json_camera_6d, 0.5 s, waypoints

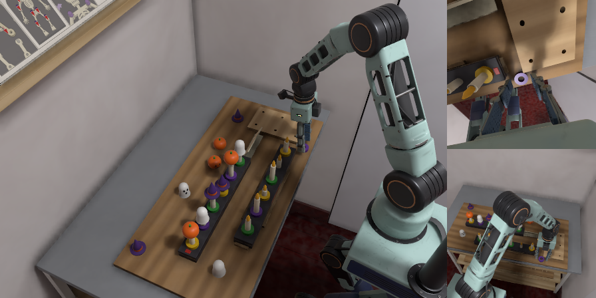R 276 -27 1362, 14 72 68, 43 -67 61, 50. Base. Camera 1035, -1 -68 -73
{"arm": {"position": [0.276, -0.027, 1.362], "rotation": [-0.891, -0.210, 0.402, 0.432, -0.665, 0.609], "gripper": 0.050}, "base": [0.000, 0.000, 0.000]}

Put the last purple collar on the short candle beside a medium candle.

{"arm": {"position": [0.276, -0.020, 1.369], "rotation": [-0.894, -0.209, 0.397, 0.428, -0.665, 0.612], "gripper": 0.028}, "base": [0.000, 0.000, 0.000]}
